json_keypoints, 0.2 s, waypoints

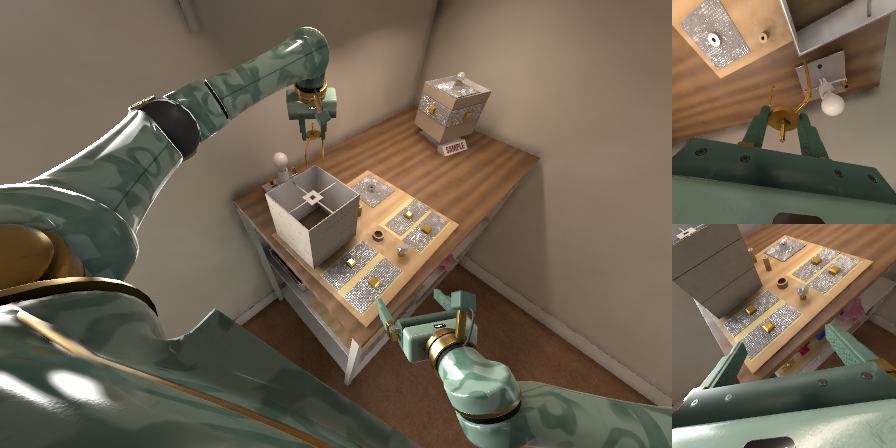R 363 4 98, 63 52 -57, 64 -77 0, 110. L 614 388 219, 22 18 -96, -59 81 1, 39. Base. Camera 126 38 571, 55 32 -77, 50 -87 0
{"right": {"points": [287.5, -58.7, 166.9, 321.7, 54.0, 98.0, 404.7, -46.0, 98.1]}, "left": {"points": [587.7, 366.7, 334.0, 596.3, 411.5, 219.1, 631.3, 364.0, 218.4]}, "base": [0.0, 0.0, 0.000]}

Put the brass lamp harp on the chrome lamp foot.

{"right": {"points": [286.5, -58.6, 167.0, 321.1, 54.5, 98.9, 404.1, -45.6, 98.9]}, "left": {"points": [531.8, 414.8, 339.1, 552.8, 450.4, 223.8, 570.4, 404.6, 223.3]}, "base": [0.2, -0.1, 0.000]}
